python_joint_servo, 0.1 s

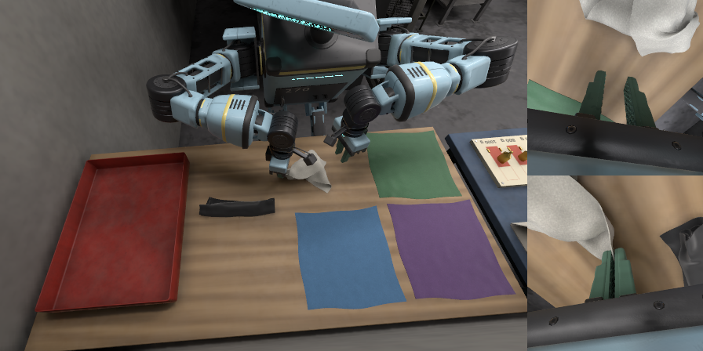R joints 142 38 -103 115 -76 83 4, 454 -150 910, 0 0 -100, 94 -33 0, 3. L joints 150 21 -103 111 -68 79 12, 426 45 943, 1 0 -100, -95 -30 -1, 24. Torso joints 326. Base. Camera 863 -209 1597, -51 0 -86, 7 100 -4
right.servo_j([2.487, 0.669, -1.800, 2.008, -1.327, 1.452, 0.062])
right.gripper.move(0.003)
left.servo_j([2.610, 0.370, -1.802, 1.930, -1.180, 1.376, 0.204])
left.gripper.move(0.024)
torso.move(0.326)
base.move(0.000, 0.000, 0.000)

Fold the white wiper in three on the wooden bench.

right.servo_j([2.489, 0.668, -1.803, 2.008, -1.326, 1.450, 0.132])
right.gripper.move(0.005)
left.servo_j([2.619, 0.319, -1.810, 1.936, -1.172, 1.345, 0.388])
